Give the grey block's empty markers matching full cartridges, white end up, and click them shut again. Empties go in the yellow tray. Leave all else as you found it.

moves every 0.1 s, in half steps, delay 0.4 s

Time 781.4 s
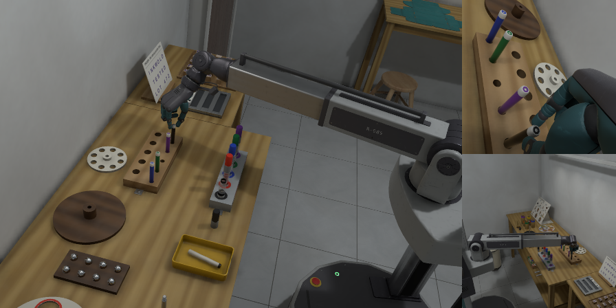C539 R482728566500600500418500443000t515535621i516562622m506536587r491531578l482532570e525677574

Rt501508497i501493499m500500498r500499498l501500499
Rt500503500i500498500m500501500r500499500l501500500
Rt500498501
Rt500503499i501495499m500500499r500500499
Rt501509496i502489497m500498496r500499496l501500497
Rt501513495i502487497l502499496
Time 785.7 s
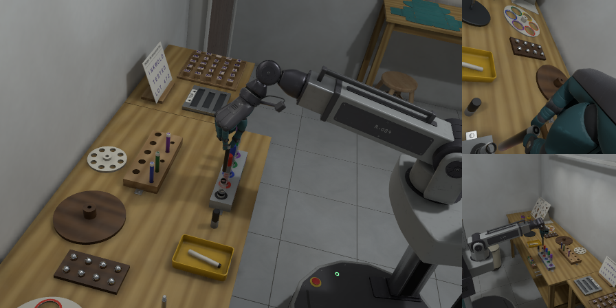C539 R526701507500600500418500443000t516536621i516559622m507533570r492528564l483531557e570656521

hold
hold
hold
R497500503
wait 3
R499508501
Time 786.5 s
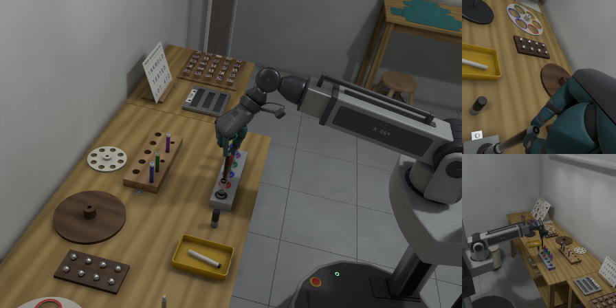C539 R526704507500600500418500443000t516536621i516559622m507533570r492528564l483531557e570657521

R497516500
R497520500
R499516499
R500508500
R499502501
hold
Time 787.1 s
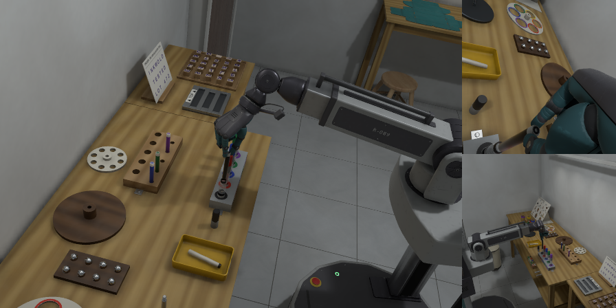C539 R525706507500600499418500443000t516536621i516559622m507533570r492528564l483531557e570659521

hold
Rt503518493i502487496m500500501l501500501
Rt504527486i504477491r499501499
Rt505531483i505471488
Rt505531483i506470487
R499504501i505469486m500500499r500500498
R499506501
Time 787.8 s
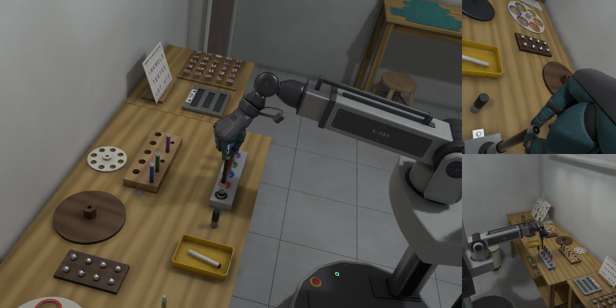C539 R525707507500600500418500443000t516538621i516560622m507533571r492529564l483531557e570660521

R499512501
R499520501
R499528501
R499530501
R499524501
Rt504528485i506468486
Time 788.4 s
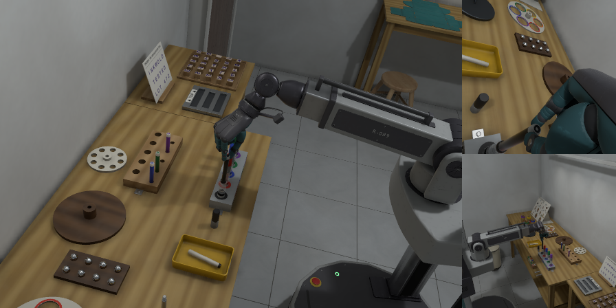C539 R525708507500600499418499443000t516539621i516560622m507533570r492529564l483531557e570661521

hold
hold
R500534500
R500556500
R501566501
R501568501
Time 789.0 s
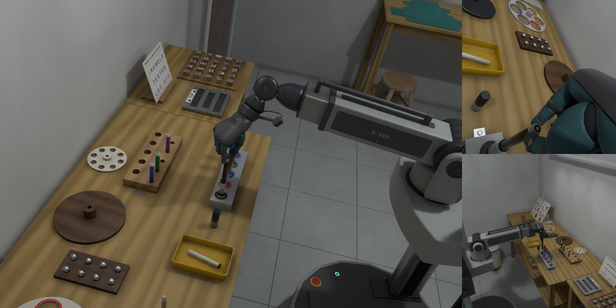C539 R525710507500600499418499443000t516539621i516560622m507533570r492529564l483531557e570663521

R501564501
R501560501
R501554501
R501546501t503522490i504475491l501500500
R501532501t501508497i501491498r500500499l501500500
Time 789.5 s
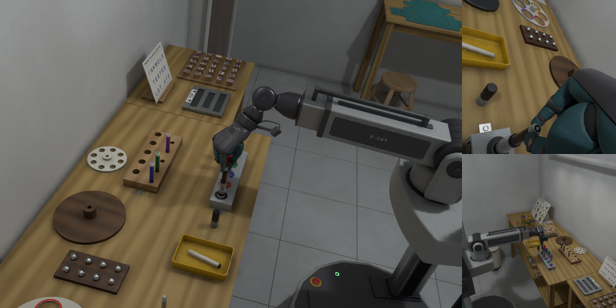C539 R526721507500600499418499443000t516539621i516560622m507533570r492529564l483531557e570672521

R501522501t500499500i499500500r500500501l500500501
Ri499501500r500500501l500500501
Rt501500500r500500499
Rt501501500i501498500r500500499
Rt500499499i501500500
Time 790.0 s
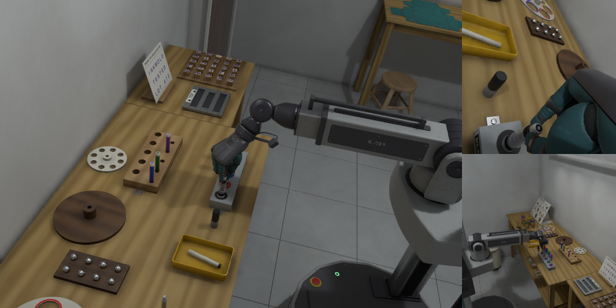C539 R526729507499600499418499443000t515538621i516560622m507533570r492529564l483531556e570678521

Rt500493500i499503501m500500504r500500503l500500504
Rt500490500i499505500m500501506r499500503
Rt500493501i499505500m500502511r499502508l500501509
Rm500501506r499501507l500500505
Ri500499500l500500506
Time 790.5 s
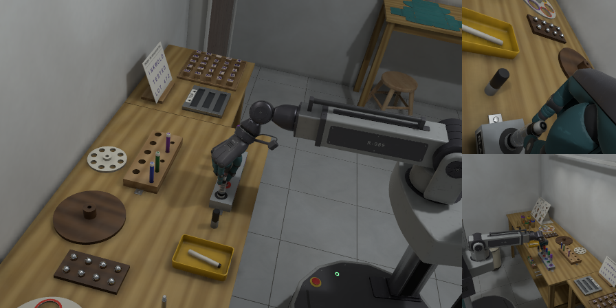C539 R526730507500600499418500443001t515534621i516566623m507533571r493529566l483531558e571679521

R497498500t500499500i500499500m499501503r500501503l500500505
R497486500i500501500r500501503
R500470500t500499500i500501500m500501503
R501458501m500501503r500501501l500501502
R499452501m500501503
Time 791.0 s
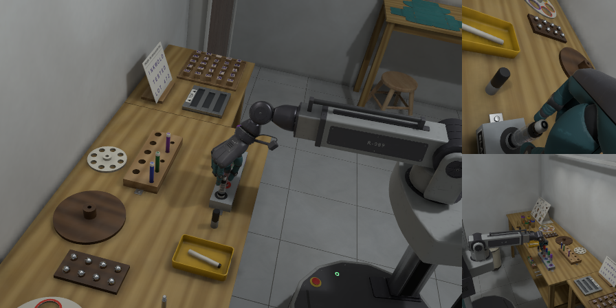C539 R526731507500600500418500443010t515526622i515569623m507534580r491530575l482531567e571679521

R499458501m500501503
R499470501l500501501
R499486501500500500500
hold
hold
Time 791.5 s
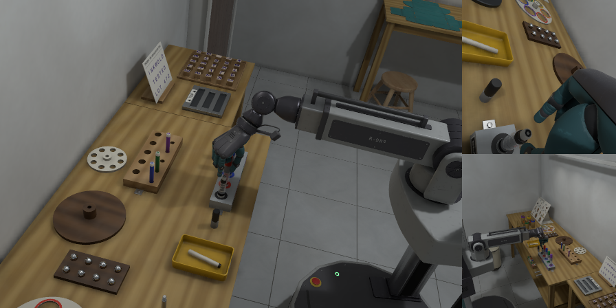C539 R526720507500600500418500443012t515526622i515570623m506536585r492532578l482532570e571670520

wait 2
Rt500498500i500502500m500500501
Rt500491502i501510500m499505509
Rt500479502i502521499m498522527
Rt500471501i505527497m497552535
Rt501474498i507523496m501559524
Ri506513497m502542508
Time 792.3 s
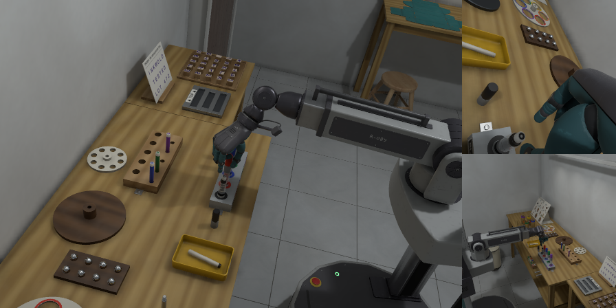C539 R526718507500600500418500443018t514523622i515573623m506537589r492532578l482532570e571669521

Rm502522500
Rt500498500
Ri501501500
R496504490500502500500t500505500i501497501m500495500
R493514473500504500500t500509500i500494502m500491500
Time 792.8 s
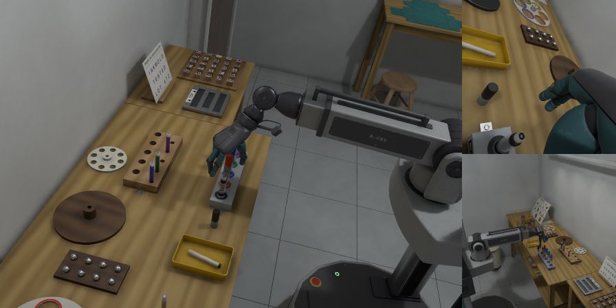C539 R526718507500600500418500443093t515491622i523603619m506599623r492532578l482532570e571669521

R491526453500508500500t500511500i500491503m500489500
R488534433500512500500t500511500i500490503m500490500
R487538423500514500500t500511500i500490502m500490500
R487540423500514500500t500511500i500489501m500489500
R490534435500512500500t500509500i500489501m500489500
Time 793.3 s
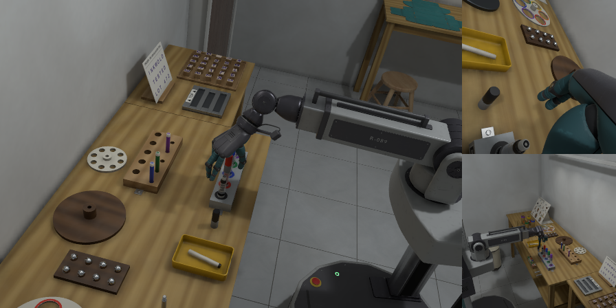C539 R525721501500600500416500445083t515499622i524597621m506596623r492532578l482532570e571671515

R492526452499508501500t500506500i500496500m500495500
R495514472499504501500t500505500i500497500m500496500
R496506490
Rt500499500i500498500
R499500501t499500500i500498500
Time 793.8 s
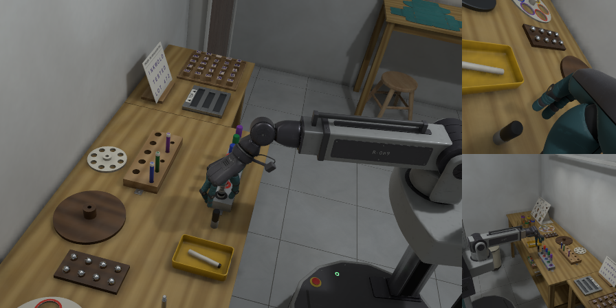C539 R522730483500600500411500455053t515514622i524582623m506581623r492532578l482532570e570678499

Rt500501500i500498500
Rt500500499i500501500m500498500
R500514503t501510498i499496500m500493498r500499498l501500499
R501536504t500501500i500499500m500500499r500499500l500500501
R501556504t500503500m500498499r500500499l501500500
R500568503t499496501m500503501r500500501l500500501
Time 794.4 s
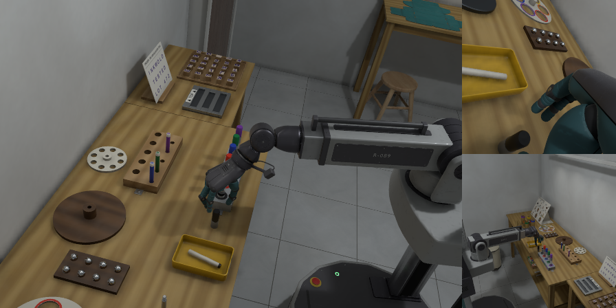C539 R522731481500600500410500456048t515516622i524579623m506578623r492532578l482532570e570679497

R499562501
R499548501
R499530501
Rr500500499
R500502500
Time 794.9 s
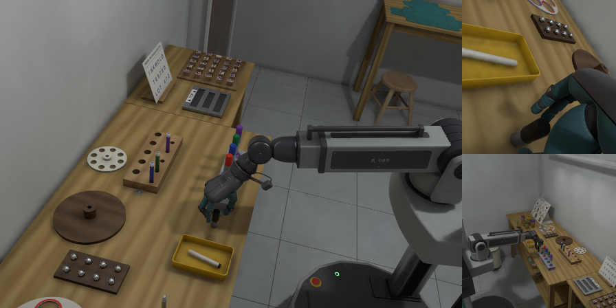C539 R522744482500600500410500456044t515519622i524578623m506576623r492531578l482532570e570688498

Rt500503500i500498500m500498500
Rt500506500i500494500m500494500
Rt500509500i500491500m500491500
Rt500511500i500490500m500489500
Rt500511500i500492500m500489500
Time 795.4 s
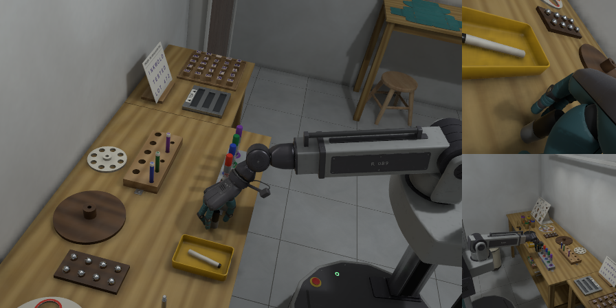C539 R522749482500600500410500456045t515518622i524578623m506577623r492531578l482532570e570694498

Rt500504500i500492500m500494500
Rt500504499i500494499m500496499
Rt500504498
Rt501511496i499495499m500494497r500499496l501500497
Rt502517493i499493498m500491496l502499496
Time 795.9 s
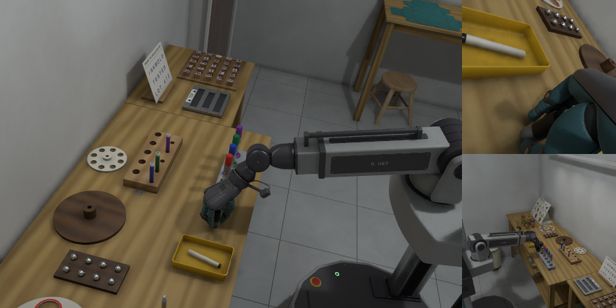C539 R522749482500600500410500456018t515531623i524565623m506563624r492531578l482532570e570694498

R499496501t502518493i498491498m500490496r500499496
R499478501m500490496r500499496l502500496
R499458504i498490498r500499496l501499496
R501436516500498500500t502518493m499489495r500499496l501499496
R502422528500496500500r500499496l501499496
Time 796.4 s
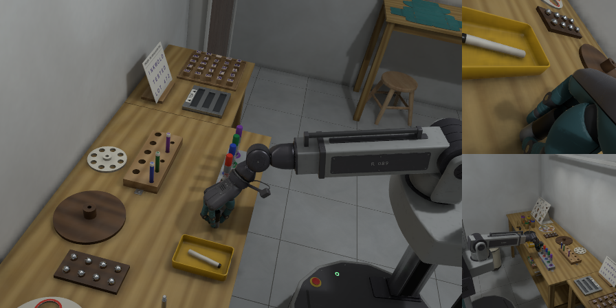C539 R522749482500600500410500456014t516533621i524562623m506562623r492530575l483531567e570693498

R505420545500492500500t502520492r500499496
R508426560500490500500t502523491i499489497m500488495r500499496l501500497
R508430565500490500500t502524490i498488497m500487495r500499496
R509432567499488499500t502524489r500500496
R509446567500488497500t502523490i498489497m499488495l500501499
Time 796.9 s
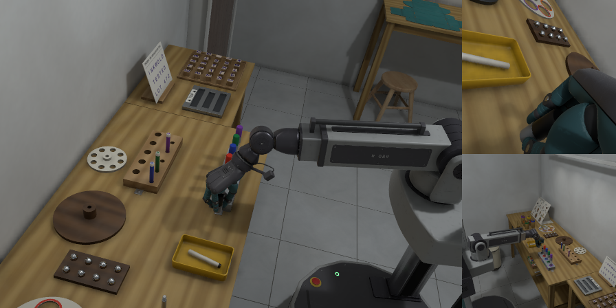C539 R523731488500600500412500453014t515533621i523561622m506561622r492529569l484530560e571679503

R508466562501488499500t503521491i499491497m499489495
R504496541t503519493i499492498r499500497
R500522517t502514495i499494499m501492497
R499522504t501510497i499497499m501494498
Rt500508497i499498499m501496498
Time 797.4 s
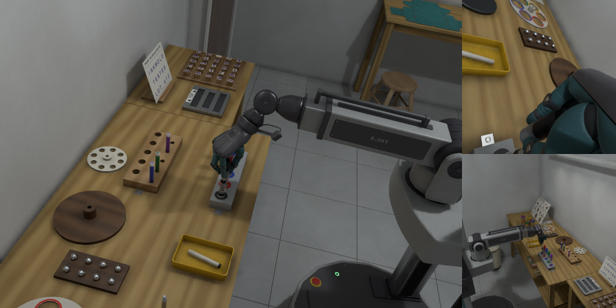C539 R526716503500600500417500445013t515533621i524560622m505562623r492528566l483530557e571668516

Rt500507498
Rt501508497r500501498
R499502499t502513496i499495499m499493497
R497510497499500501500t502518493i499492498m499490496
R497518497497500503500t502519493
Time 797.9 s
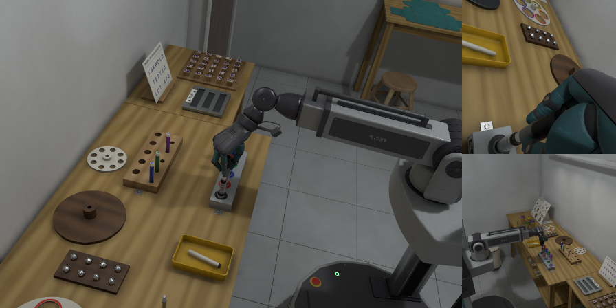C539 R526719507500600500418500443015t515532622i524561623m507562623r492528565l483531557e571669520

R496520499t502521492i498490497m500488496
R497522500
R499522501
R499518501
R497518500
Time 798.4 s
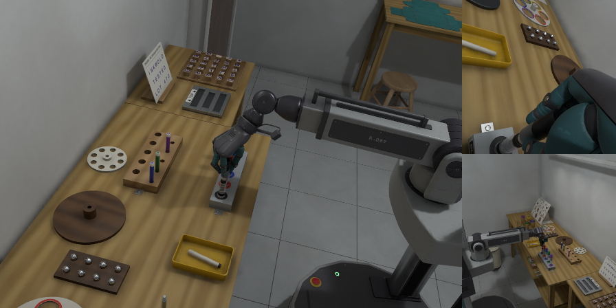C539 R526722506499600499418498443013t515533621i524561623m506562623r492529564l483531557e571672520

R499516499t502516494i499492498m499490496r500500499
R500510500t501506499i500497500m500497499l501500500
Rt500499500i500501500m500501500r499500500l499500500
Rr499500500l499500500
Rt500499500i499501500m500501500r500500499l500500501
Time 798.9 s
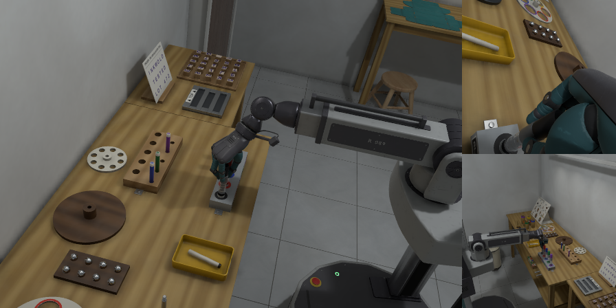C539 R525727506499600499418498443014t515532622i524560622m506561623r492529564l483531557e571676520

Ri500501500m500501500r501500500l501500500
Rt500497500i500503500m500503500
Rt500493499i500508499m500509499r500500503l500500502
Rt500493500i500509500l500500508
Rt500496500i500506500m500505499r499501509l500501510
Rm500501500l500501506
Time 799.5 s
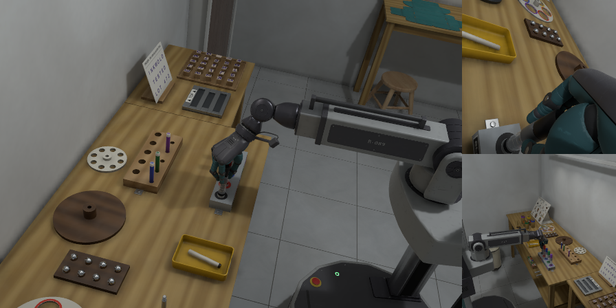C539 R526727506499600499418498443018t515530622i524563623m506564624r492529564l482531556e571677520

Rr499501504
R499496501r500501503l500501502
R499478501r500501503l500501502
R499458501r500501503l500501502
R499436499500500497500r500501502l500500504
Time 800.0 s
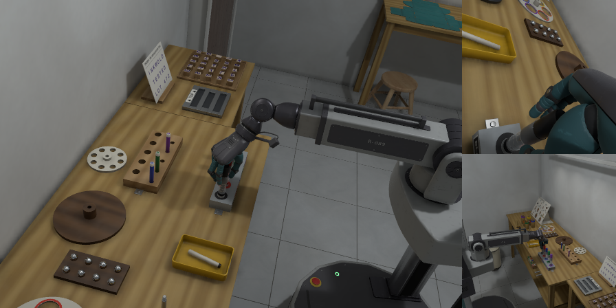C539 R526727506499600499418498443033t515523622i524571623m507572623r492530573l482531565e571677520

R496422499l500500504
R482444490501500499500
R468476481
R472504485
R489520494
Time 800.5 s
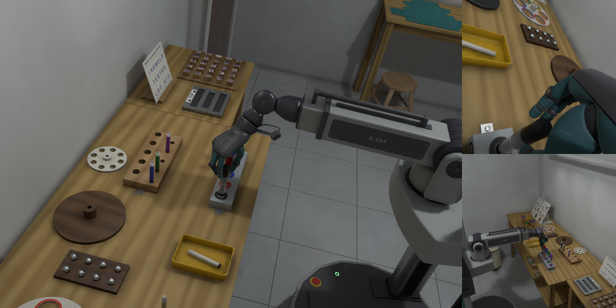C539 R525716506500600499418499443033t515523622i524571623m507572623r492531577l482532569e570666520

R497522500
R499520501
R499524501t500499501
R499528501
R497528503t499495503
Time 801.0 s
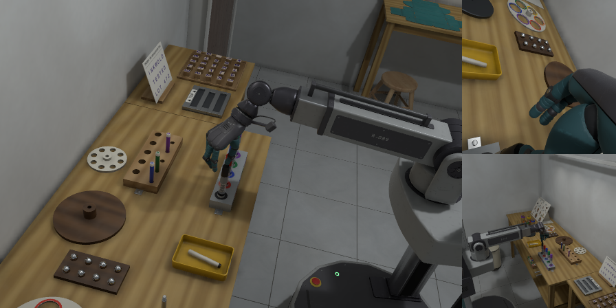C539 R521713503500600500418500443033t515524621i524571623m507572623r492532578l482532570e566665517

R496522501t499493504
R496504501t498491504
R497482506t498490504
R507460524t498492503
R519450546t500497500i500502500m500502500
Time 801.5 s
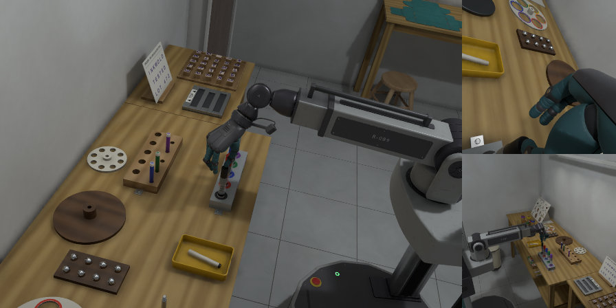C539 R521714503501600500418501443028t516529619i524571623m507572623r492532578l482532570e565666517

R526472570i500505500m500504500
R530500585t501500499
R531512590
R530514582t500500499
R523512564
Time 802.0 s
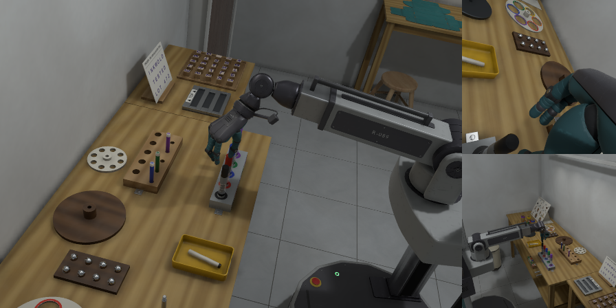C539 R523706510500600500418500443039t514519623i524572623m507573623r492532578l482532570e569659525

R515510544
R505506523
hold
hold
hold
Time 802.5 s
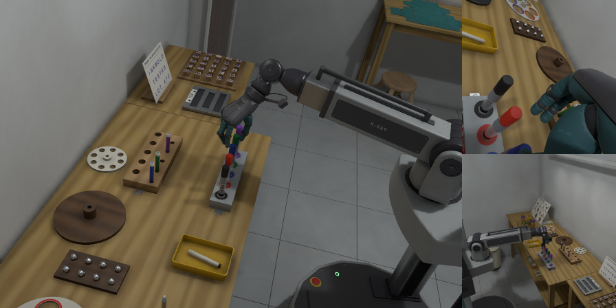C539 R531709530499600499418499443042t515519622i524576623m507576623r492532578l482532570e575661540

hold
R497524500
R497550500
R499564501
R499568501
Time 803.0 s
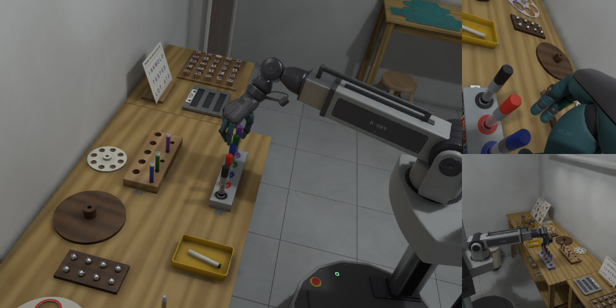C539 R531709532500600500418500443042t515519622i524576623m507576623r492532578l482532570e575662541

R499556501
R500538500
R500520500
hold
hold
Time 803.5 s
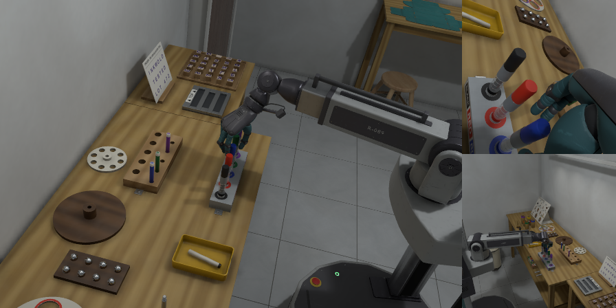C539 R531723532500600499418500443042t515519622i524576623m507576623r492532578l482532570e575674541

Rt500501500i500499500m500498500
Rt500505500i500496500m500494500
Rt500508500i500492500m500491500
Rt500511500i500490500m500490500
Rt500510500i500489500m500492500
Rt500508500i500495500m500495500
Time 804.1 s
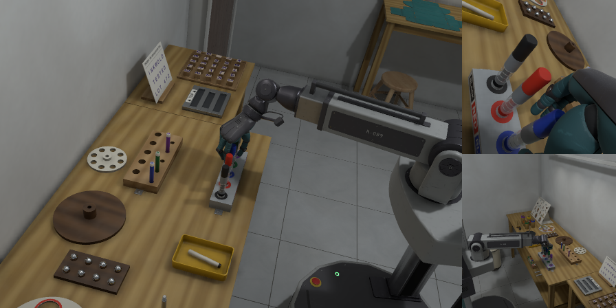C539 R531727532500600500418500443041t515520622i524576623m507575623r492532578l482532570e575676541

Rt500503500i500496499m500500499
Rt500502499i499498500m500496499
Rt501512495i499493498m499490496r500499497l501500498
Rt502517493i498491498m499488496r500499496l502499496
Rr500499496
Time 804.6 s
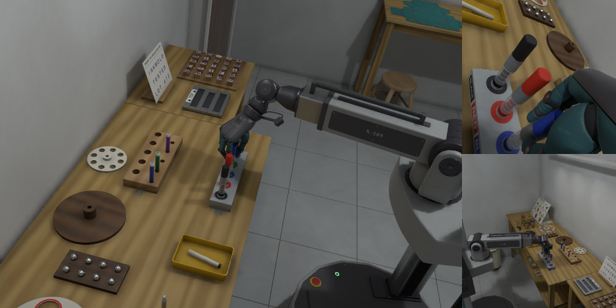C539 R531727532500600500418500443017t515532622i524563623m507566623r492532578l482532570e575676541

R499494501t502516494i499491498m500489496r500499496l502499496
R499488501i499491498r500499496l501499496
R499484501t502518493r500499496l501499496
R500486500t502517493r500499496l501500496
R499494499i498493498r500499496l501500497
Rr500499496l501500497
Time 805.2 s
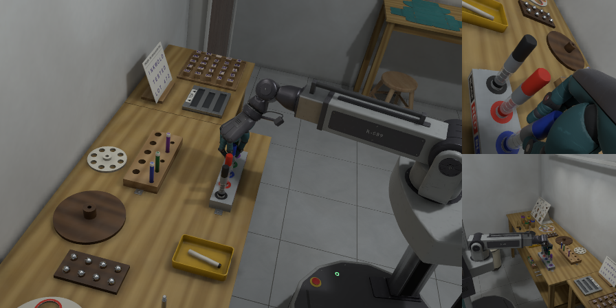C539 R531726532500600500418500443014t515533621i524561623m507563623r492530573l483531564e575675541

Rr500499496l500500498
R499500501i499492498r500499496
R499496501
R499476501t501516494r499500497l500501499
R499456501
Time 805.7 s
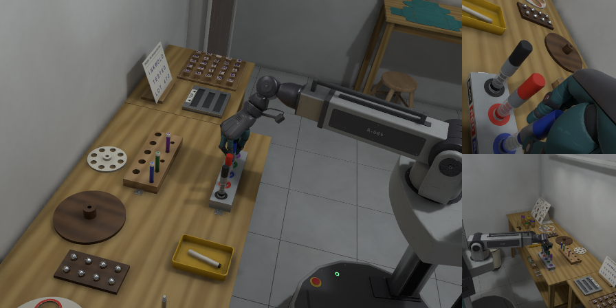C539 R531724532500600500418500443014t515534621i523562623m507563623r492528567l483530559e575674541

R500444508
R500440517
R499444537t501517493i498491498m499489495r500501498l501500500
R502452559t502520492i498490498m499487495
R504470585t501518493i498491498m499489495
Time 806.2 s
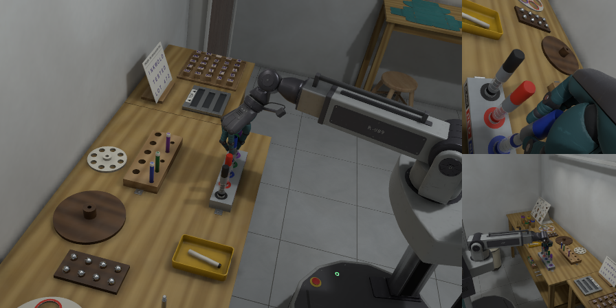C539 R531716533500600500418500443014t515534621i524561623m507563623r492528564l483531557e575667541

R506488600t502520492i498491498m499488495
R506498609t501518493i498492498m500489496
R506504609
R506518603t502520492i499491498m500488495
R506536598501500499500t502518493i499492498m499489495
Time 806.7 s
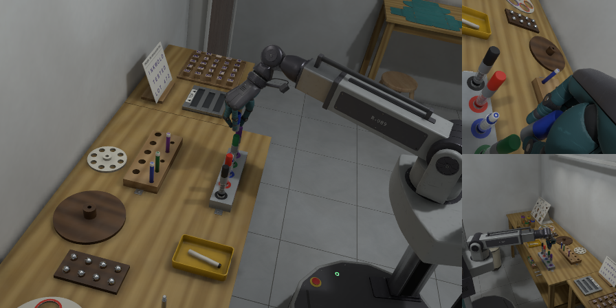C539 R532705550500600499418499443013t515534621i524561623m506563623r492529564l483531556e574658557

R503564578t502520491i499491497m499487494
R502586557t503523490i498490497m500486494
R501600530t503524489i498489497
R500604511
R500604503
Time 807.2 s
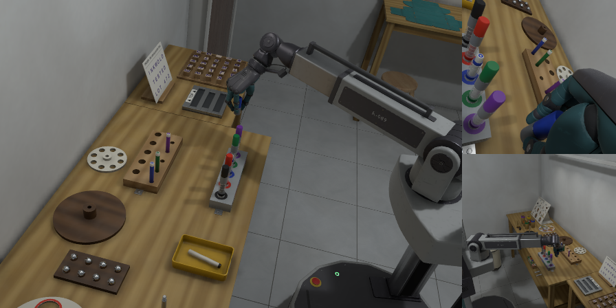C539 R534711575500600499418499443013t515533621i524560622m506563623r492529564l483531556e574661577

R500596500
R499574499t502521491i498491497m499486494
R499550499t502518493i498492498m499488495
R499534499t502517493m499489495
R499522499t501513495i498494498m499491496r500500499
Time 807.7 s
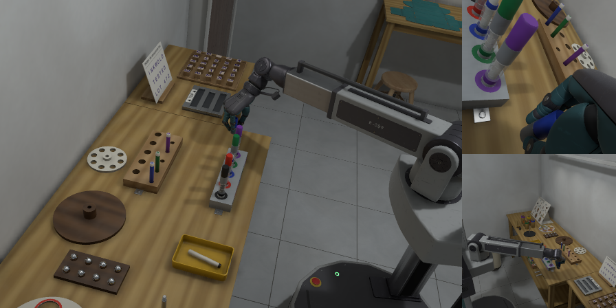C539 R534741581500600499418500443013t515534621i524560622m507563623r492529564l483531556e574688584

R499510499t500505499i500498500m500497499
Rt499500500i501500500m501500500r499500500
Rt500500499i500501500m501501500r499500500
R499502501t500500499i500501500m500501500r500500499
Rt501500500i500501500m500501500r500500499
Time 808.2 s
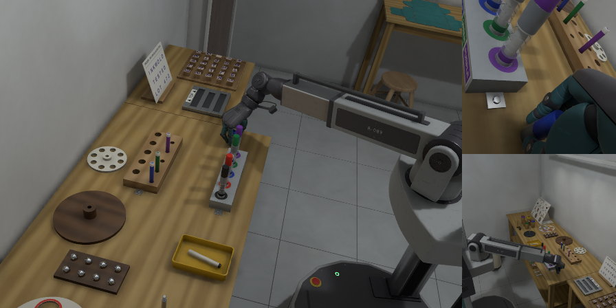C539 R534749581500600500418500443014t515533621i524561623m506563623r492529564l483531556e573695584

Rt500498500i500503500m500503500
Rt500493500i500508499m500507499r500500503l500500504
Rt500492501i499509500l500500505
Ri499506500r499501509l500501510
Rm500501500r499501506l500500506
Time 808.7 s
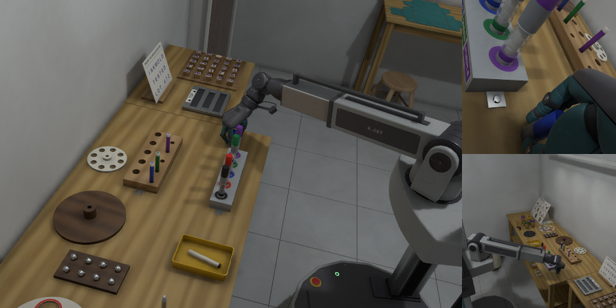C539 R534749581500600500418500443019t515531621i525563623m507566623r492529564l483531556e573695584

Rl500500503
R499496499t500499500i500501500m500501500r500501503l500500504
R499480499t500496500i500505500m500504500r500501503
R497460500r500501503l501501504
R499442501i500503500r500501502
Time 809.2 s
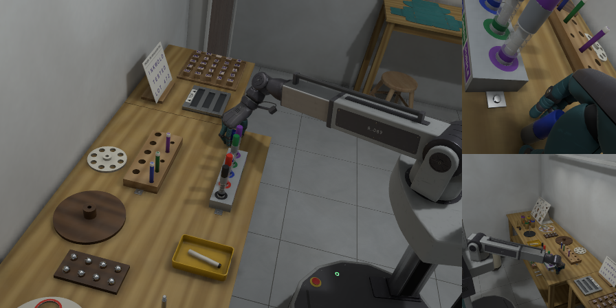C539 R534749581500600500418500443034t515523622i524571623m507572623r491530573l482531565e573695584

R500432500l500501502
R500440500
R499458499l500501502
R497480500
hold
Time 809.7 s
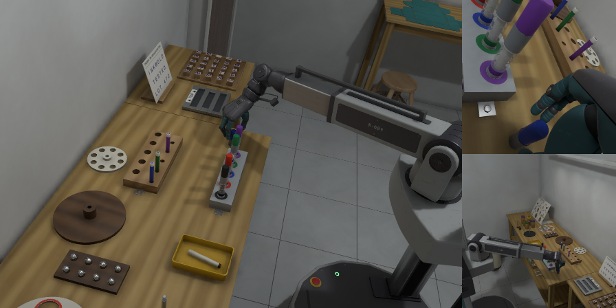C539 R534738581500600500418500443042t515519622i524576623m507576623r492531578l482531569e574685584

hold
hold
hold
R499500499
hold
R499500499
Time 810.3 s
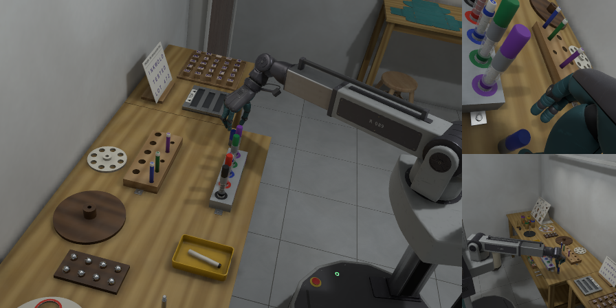C539 R534732581500600500418500443042t515519622i524576623m507576623r491531578l482532570e574680584

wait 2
Rt501499500i500502500
Rt500493501i498508500m499491497
Rt500483502i495518499m498475487
Rt500476500i495523496m499469479
Rt500478499i494518496m501473470
Rt500487498m501487481
Rm501494490
Rm500497494
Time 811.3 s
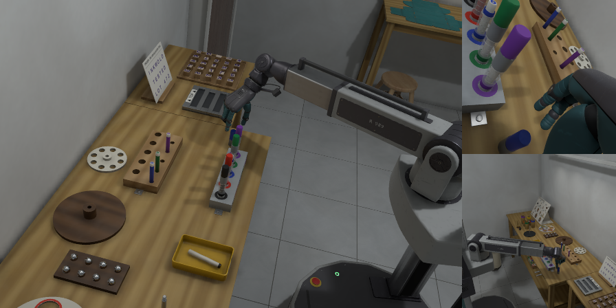C539 R534732581500600500418500443055t515503624i520594622m505552611r491531578l482532570e574680584

hold
R499486499
R500462497
R499438487
R496418470
